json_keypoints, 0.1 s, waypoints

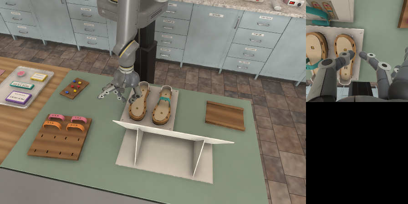R 391 256 118, 5 1 -100, 35 -94 1, 12, tips 0 -19 176, 30 124 157, 0 16 178, -30 123 159. Base. Camera 919 664 847, -59 -30 -75, -51 86 6
{"arm": {"points": [385.5, 254.9, 237.4, 385.8, 270.7, 117.4, 397.1, 240.9, 117.7], "thumb": [0.0, -19.1, 176.4], "index": [30.3, 124.1, 156.9], "middle": [0.0, 16.0, 178.2], "ring": [-30.3, 122.6, 158.9]}, "base": [0.0, 0.0, 0.000]}

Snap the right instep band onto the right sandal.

{"arm": {"points": [379.8, 265.7, 231.4, 385.9, 290.7, 112.0, 401.7, 249.0, 112.5], "thumb": [0.0, -24.9, 176.1], "index": [30.3, 124.4, 156.7], "middle": [0.0, 22.9, 178.4], "ring": [-30.3, 125.0, 157.3]}, "base": [-0.2, 0.0, 0.001]}
